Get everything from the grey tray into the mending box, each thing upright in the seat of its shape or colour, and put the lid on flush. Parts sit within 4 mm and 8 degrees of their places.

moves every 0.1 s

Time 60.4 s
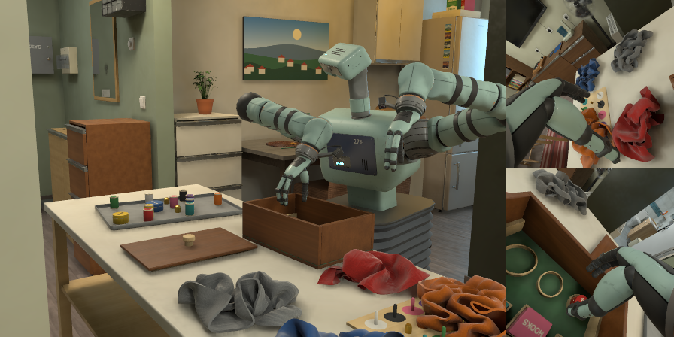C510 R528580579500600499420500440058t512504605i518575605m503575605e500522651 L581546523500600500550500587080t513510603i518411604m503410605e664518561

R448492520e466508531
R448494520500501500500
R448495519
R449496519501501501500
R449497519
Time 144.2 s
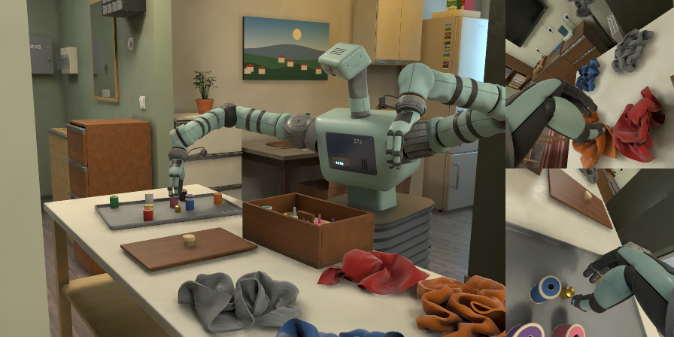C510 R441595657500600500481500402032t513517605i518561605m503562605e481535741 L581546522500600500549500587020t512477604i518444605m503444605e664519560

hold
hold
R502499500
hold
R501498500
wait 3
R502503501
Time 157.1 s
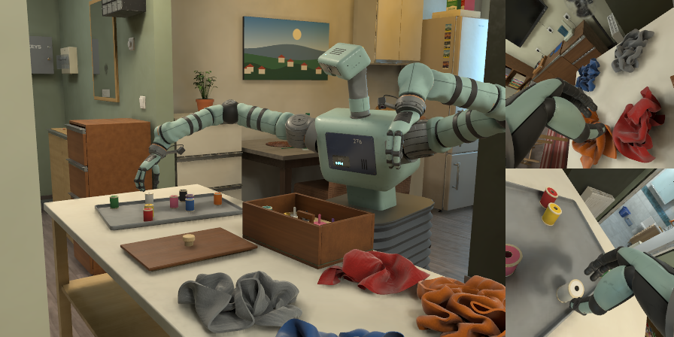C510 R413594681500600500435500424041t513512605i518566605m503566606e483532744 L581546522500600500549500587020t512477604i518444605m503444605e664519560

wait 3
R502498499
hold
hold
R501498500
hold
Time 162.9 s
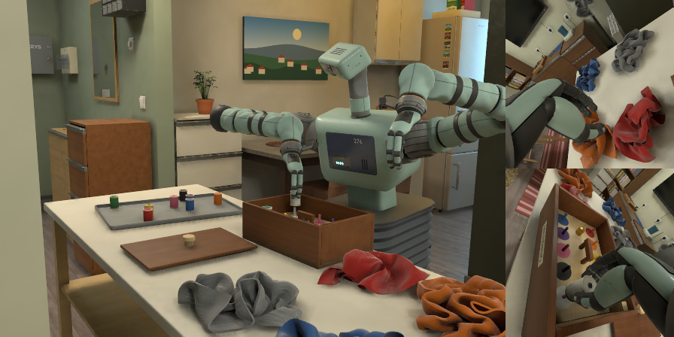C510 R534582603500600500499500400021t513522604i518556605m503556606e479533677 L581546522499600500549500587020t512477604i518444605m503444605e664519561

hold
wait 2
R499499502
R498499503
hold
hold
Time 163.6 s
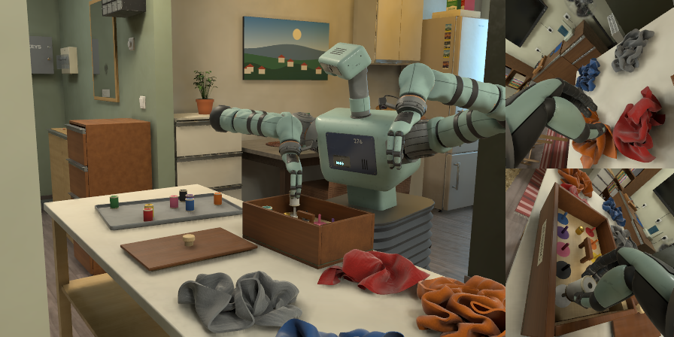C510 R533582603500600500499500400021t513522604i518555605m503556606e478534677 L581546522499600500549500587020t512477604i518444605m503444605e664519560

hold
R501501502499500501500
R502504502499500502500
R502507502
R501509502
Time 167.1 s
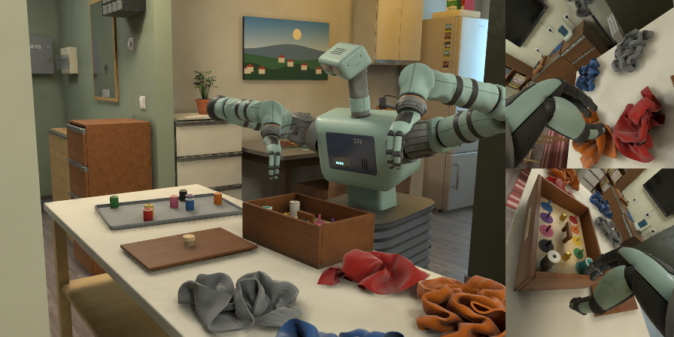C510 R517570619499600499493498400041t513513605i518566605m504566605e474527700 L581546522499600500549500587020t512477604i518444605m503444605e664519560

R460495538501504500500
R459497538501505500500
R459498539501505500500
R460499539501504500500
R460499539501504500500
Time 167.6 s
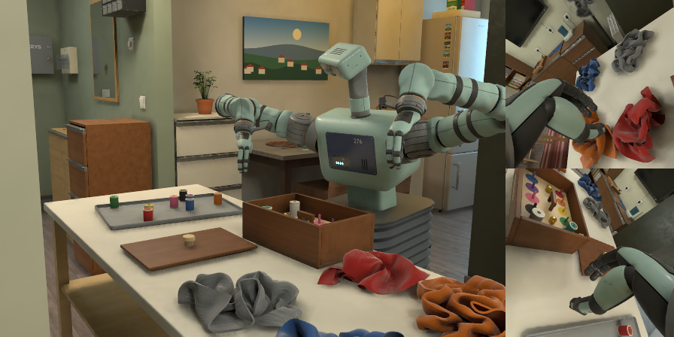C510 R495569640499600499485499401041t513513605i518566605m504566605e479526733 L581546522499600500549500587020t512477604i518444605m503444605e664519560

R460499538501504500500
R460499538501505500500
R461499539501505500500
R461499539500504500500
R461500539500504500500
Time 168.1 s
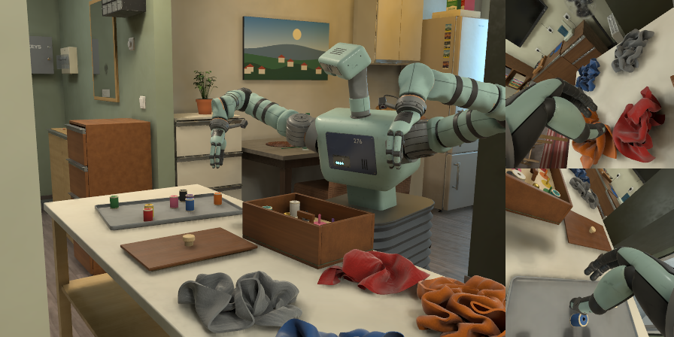C510 R473570662500600499477499403041t513513605i518566605m504566605e494521755 L581546522499600500549500587020t512477604i518444605m503444605e664519560

R462502539501504501500
R462505539501504501500e514499512
R462508538501504500500e509502509
R464511537501504500500
R465517536501504501500
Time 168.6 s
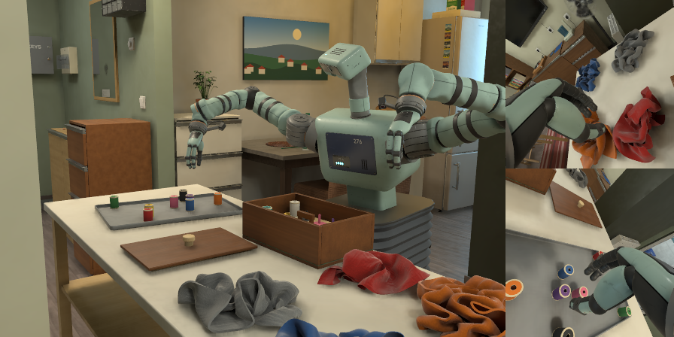C510 R452575683500600500469500405041t513513605i518566605m504566605e503520762 L581546522499600500549500587020t512477604i518444605m503444605e664519560

R468524534500504501500
R475532528500503500500
R482536520501503500500
R490531511
R497522505
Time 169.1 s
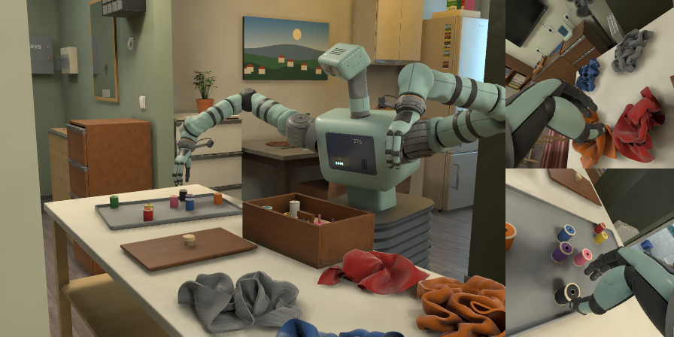C510 R441592694501600500465500406041t513513605i518566605m504566605e500522760 L581546522500600500549500587020t512477604i518444605m503444605e663519560

R500511502
hold
hold
hold
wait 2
R502498499
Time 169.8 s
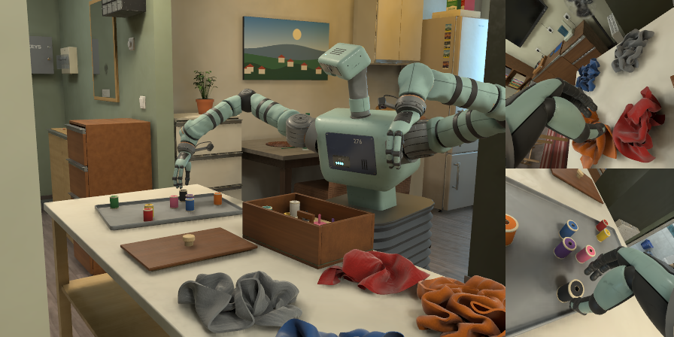C510 R441594694500600500465500406041t513513605i518566605m504566605e499522760 L581546522500600500549500587020t512477604i518444605m503444605e663519560

hold
R502498499
hold
hold
hold
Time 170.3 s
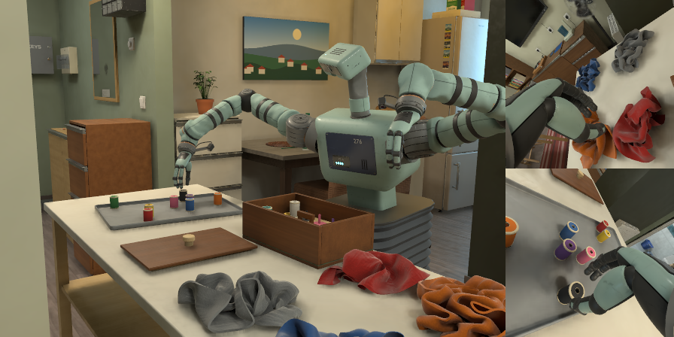C510 R441594694500600500465500406041t513513605i518566605m504566605e499522760 L581546522500600500549500587020t512477604i518444605m503444605e663519560

R500503501
R500508502500500501500
R501511502
R501512500t500503500i500497500m500497500
R501510500t500506500i500495500m500495500
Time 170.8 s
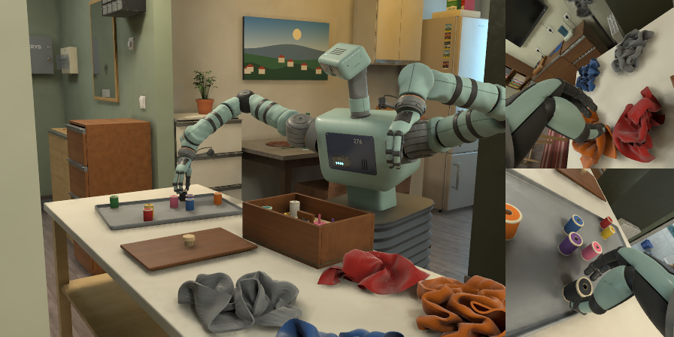C510 R441600694500600500465500406038t513514605i518565606m504565605e498523759 L581546522500600500549500587020t512477604i518444605m503444605e663519560

R501507501i500495500m500495500
R501503501t500505500i500494500m500495500
Rt500505500i500494500m500495500
Rt500505500i500494500m500495500
Rt500505500i500494500m500495500
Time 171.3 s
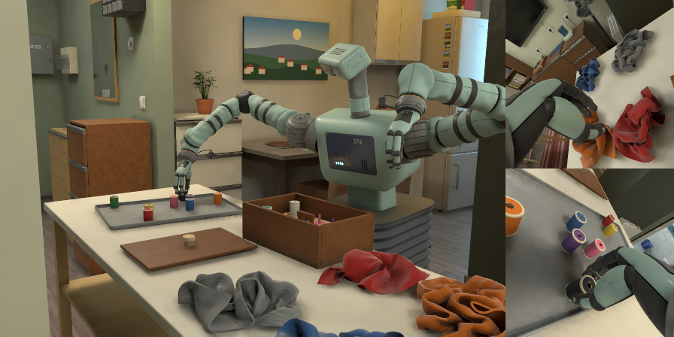C510 R441602694499600500465500406025t513520605i518557606m504558605e497523758 L581546522500600500549500587020t512477604i518444605m503444605e664519560

Rt500500499i500499500m500497500
Rt500506498i499496498m500499499
R501497500t501512497i499493498m500498499
R502489500t501517496i499491497m500497498
R503478498t501515496
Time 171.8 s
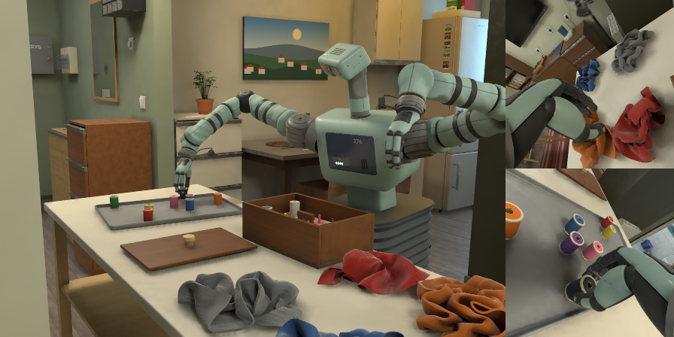C510 R441599694500600500465500406022t512522604i517557605m504557605e498523759 L581546522500600500549500587020t512477604i518444605m503444605e663519560

R506466494500499500500i500490497m500496498
R511458489
R519456482500498500500
R526459475500497500500
R531466470500497499500
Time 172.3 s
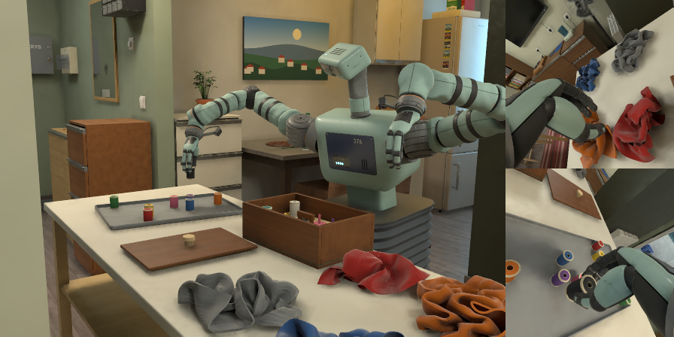C510 R451577684499600501468500405022t512522604i518556605m503557605e503519761 L581546522500600500549500587020t512477604i518444605m503444605e663519560

R534473466499497499500
R536478464499496499500
R537482462500496500500
R538486462500496500500
R539489462499496499500
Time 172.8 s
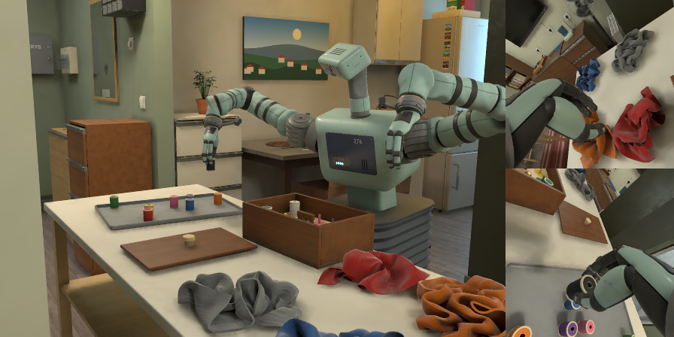C510 R470568663499600501474501403022t512522604i518556605m503557605e498520757 L581546522500600500549500587020t512477604i518444605m503444605e663519560

R539492462499496499500
R539494462499496499500
R539496462499496499500e472508464
R540497462499496500500t503514496m500496499
R540497462500496500500
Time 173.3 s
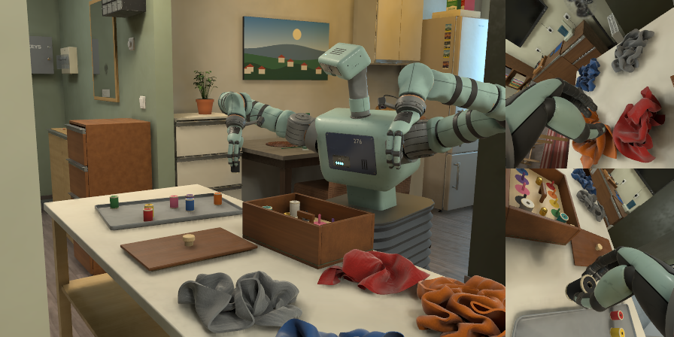C510 R492566641499600501482500402022t512522604i518557605m503557605e483524740 L581546522500600500549500587020t512477604i518444605m503444605e664519560

R540498463499496500500
R540499463499496500500
R540499463499496499500
R540499463499496499500
R541499463499496500500e500498440
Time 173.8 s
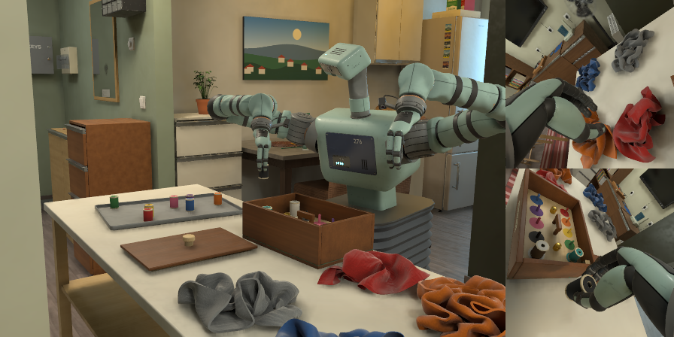C510 R513566620500600500489500401022t513522604i518557605m503556605e474526708 L581546522500600500549500587020t512477604i518444605m503444605e664519560

R541501463499496500500e506496441
R540504464499496500500
R539508465499496499500
R538512466499496499500
R533520470499497500500
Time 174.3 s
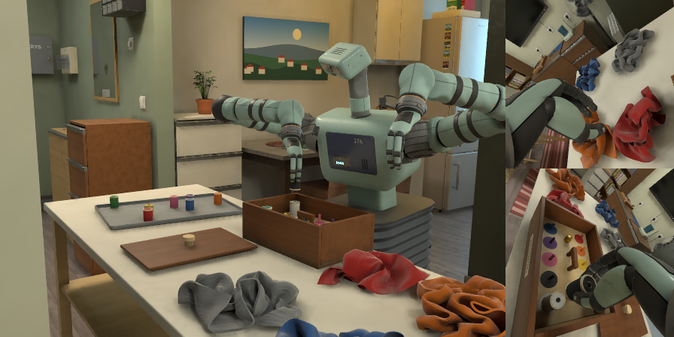C510 R535571599500600501497501400022t513522604i518557605m503556605e480525676 L581546522500600500549500587020t512477604i518444605m503444605e664519560

R527526475499498500500
R517525486499498499500
R507520495
R501511500
hold
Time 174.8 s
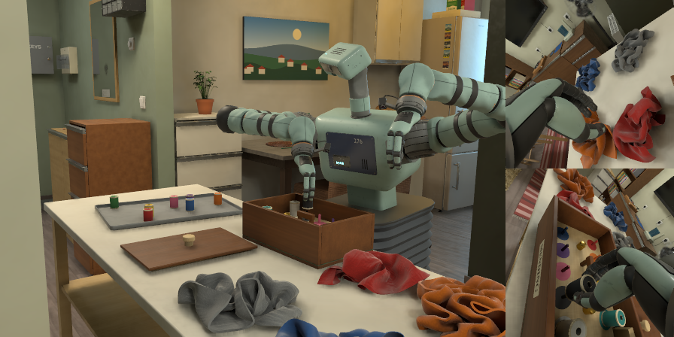C510 R541582593500600500499500400022t513522604i518557605m503556605e485533665 L581546522500600500549500587020t512477604i518444605m503444605e664519560

Rt501513497
hold
hold
hold
R499499502
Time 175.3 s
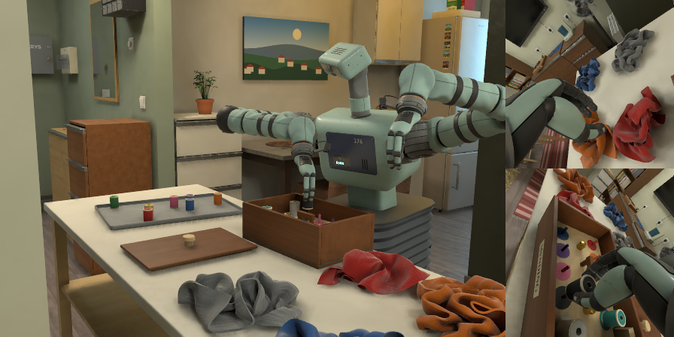C510 R541582593500600500499500400022t513522604i518556605m503556605e485533665 L581546522499600500549500587020t512477604i518444605m503444605e664519561

R498499503
hold
hold
hold
R500500502
R501501503499500501500
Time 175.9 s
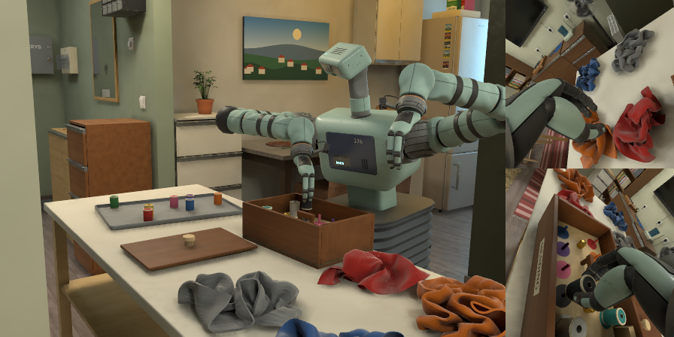C510 R541582593500600500499500400022t513522604i518556605m503556605e484534666 L581546522499600500549500587020t512477604i518444605m503444605e664519561

R501503502
R500505502
R500507502
R500509502
R500509501
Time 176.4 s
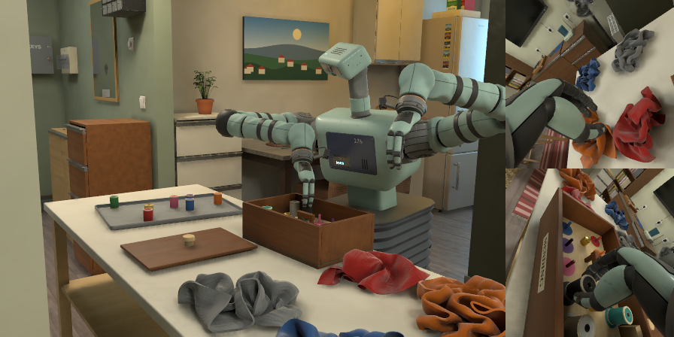C510 R541587594499600499499499400022t513522604i518556605m503556605e484536665 L581546522499600500549500587020t512477604i518444605m503444605e664519560

R500508501
R500506502
R500504502
hold
R500499501
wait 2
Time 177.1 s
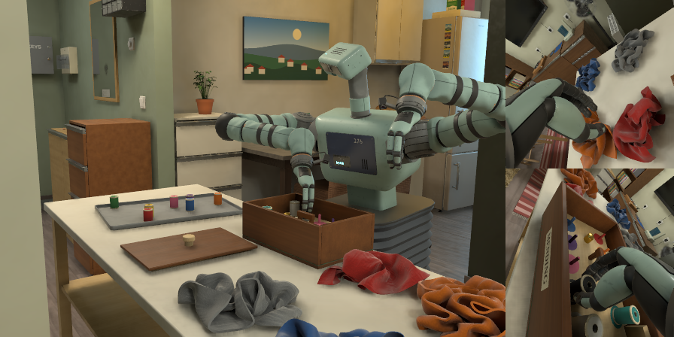C510 R541590594499600499499499400022t513522604i518556605m503556605e484539665 L581546522499600500549500587020t512477604i518444605m503444605e664519561

Rt501510497i499492498m501497499
Rt500504500i500497500m500499500
Rt500499500i500501500m500501500
Rt500499500i500501500m500501500
Rt500499500i500502500m500502500
Rt500498500i500502500m500503500
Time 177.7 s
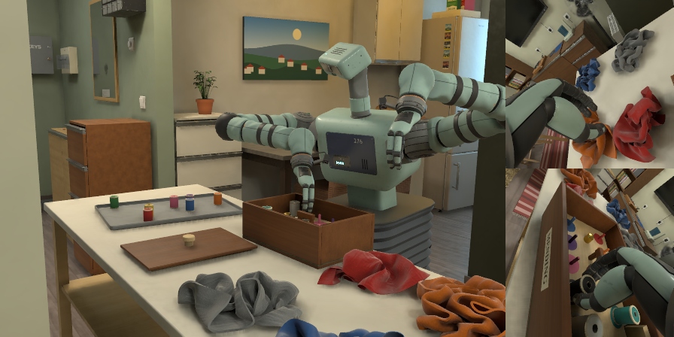C510 R541590594499600499499499400026t512520605i518558606m503558605e484539665 L581546522499600500549500587020t512477604i518444605m503444605e664519560

Rt500494500i500506500m500506500
Rt500495500
hold
hold
hold
hold
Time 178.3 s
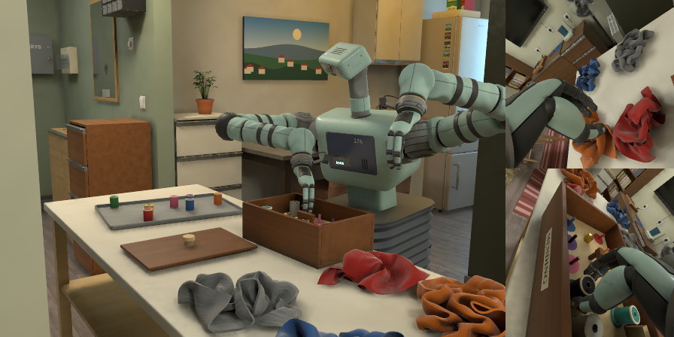C510 R541590594499600499499499400037t512514605i518564606m503564605e484539665 L581546522499600500549500587020t512477604i518444605m503444605e664519560

R500490502
R499480503
R492470507500501500500
R483465514t501498500i500502500m500502500
R471470523500501500500
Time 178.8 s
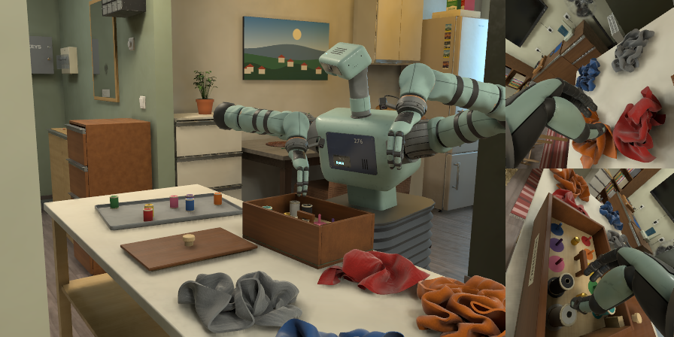C510 R536577598499600499498499400039t513514605i518565606m503565605e482531671 L581546522499600500549500587020t512477604i518444605m503444605e664519561

R462480529500502500500m500502500
R457487532500502500500t500499500
R456492533501502500500
R456496533501502500500
R456497532501502500500
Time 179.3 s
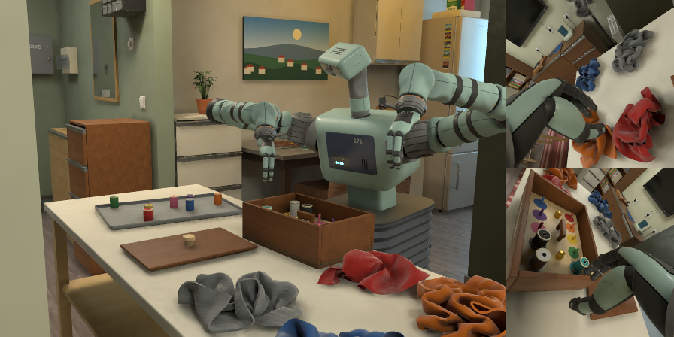C510 R512572615500600499494499400041t513513605i518566606m503566605e474529699 L581546522499600500549500587020t512477604i518444605m503444605e664519561

R456498533501502500500
R456499533501502500500
R456500533501503500500
R456499532
R456499532500502500500
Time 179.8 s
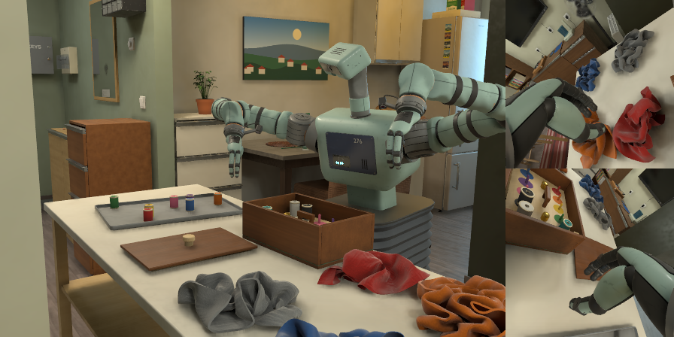C510 R488572633500600499490499400041t513513605i518566606m503566605e476529727 L581546522499600500549500587020t512477604i518444605m503444605e664519560

R457499532500502500500
R457499532501502501500
R457500532501502501500
R457502532501503500500
R457503531
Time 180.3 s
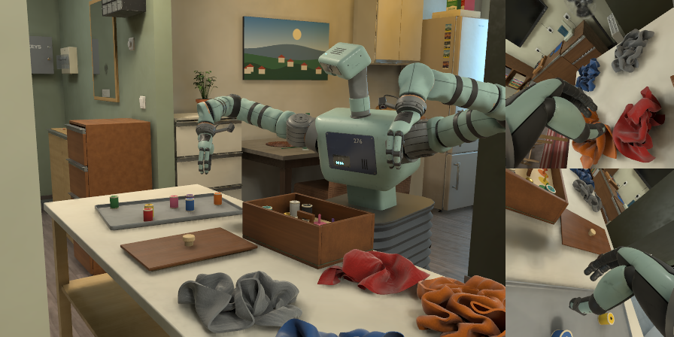C510 R464573651501600500486500401041t513513605i518566606m503566605e484527744 L581546522499600500549500587020t512477604i518444605m503444605e664519560

R457506531500502501500
R458510531500502501500
R460515530501502500500
R463521528501502500500
R469529524500502501500
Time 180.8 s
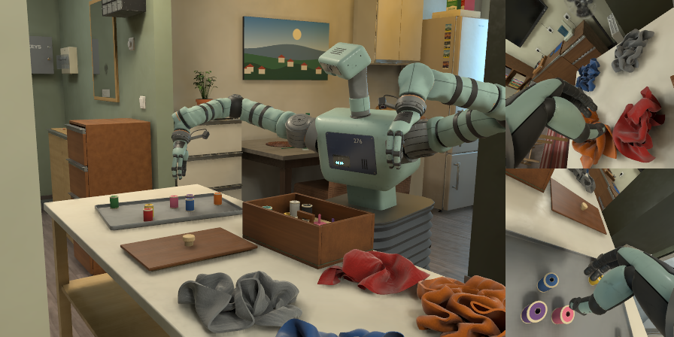C510 R441582667501600500482500402041t513513605i518566606m503566605e487527748 L581546522499600500549500587020t512477604i518444605m503444605e664519560

R477533518
R487529510
R496521504
R500510502
hold
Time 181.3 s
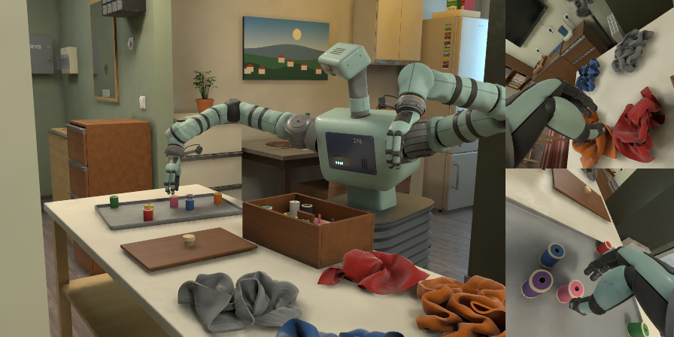C510 R436594671500600500482500402041t513513605i518566606m503566605e485531747 L581546522500600500549500587020t512477604i518444605m503444605e664519560

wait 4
R502498500
R502498499
hold
hold
hold
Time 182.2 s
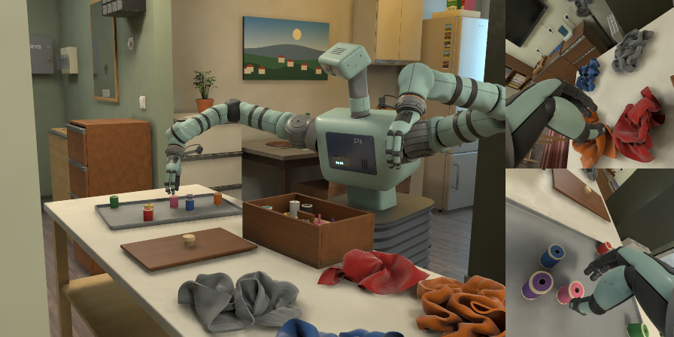C510 R436594671500600500482500402041t513513605i518566606m503566605e485531747 L581546522500600500549500587020t512477604i518444605m503444605e664519560

R502503501500501500500
R502508501501501500500
R502511501
R501512501t500503500i500497500m500497500
R501510501t500506500i500495500m500495500
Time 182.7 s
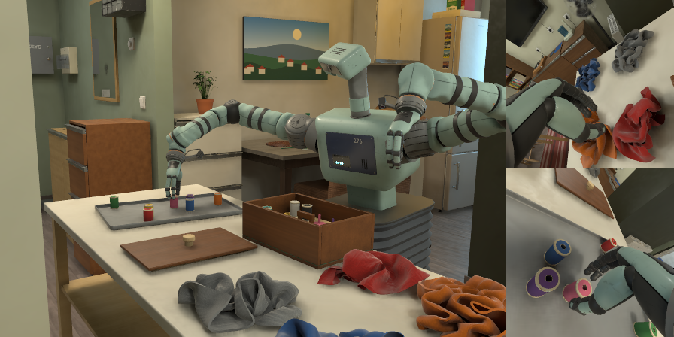C510 R437599671500600501481501402040t513513605i518566606m503566605e484533747 L581546522500600500549500587020t512477604i518444605m503444605e664519560

R501507501i500494500
R501503500t500505500i500494500m500495500
R501500500t500505500i500494500m500495500
Rt500505500i500494500m500495500
Rt500505500i500494500m500495500
